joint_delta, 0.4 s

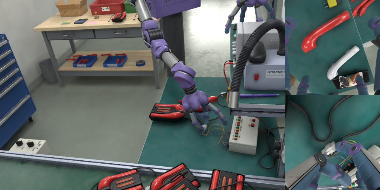R joints 47 8 39 42 -84 -17, 804 -304 31, 29 17 -94, 79 51 34, 56, tips 0 35 122, 19 2 183, 0 110 179, -31 1 183. L joints 79 -20 38 70 -164 161, 738 14 423, 0 0 -100, -36 -93 0, 195, tips 0 110 179, 110 0 179, 0 -110 179, -110 0 179. Camera 1725 -931 926, -80 29 -53, 41 90 -13

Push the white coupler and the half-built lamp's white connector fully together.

R501499496498502499501t500500500i511498500m500500501r485499500 L500500501501499501500
